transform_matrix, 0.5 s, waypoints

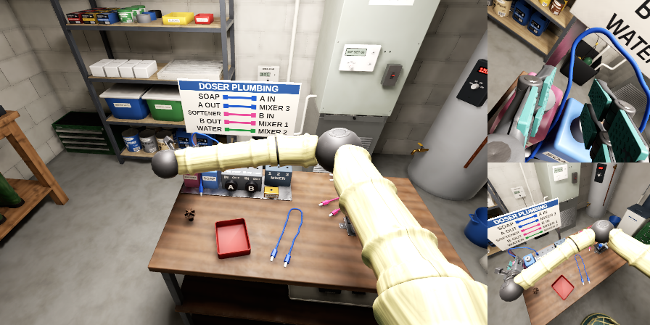R 900 56 181, 84 -26 -48, -11 -94 31, 40. Camera 134 -15 737, 76 -13 -63, -17 -98 0
matrix: 0.534 -0.113 0.838 0.900 0.205 -0.944 -0.258 0.056 0.820 0.310 -0.481 0.181; gripper: 0.040

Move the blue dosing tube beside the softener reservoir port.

matrix: 0.536 -0.114 0.837 0.947 0.204 -0.944 -0.260 0.049 0.819 0.310 -0.482 0.171; gripper: 0.029
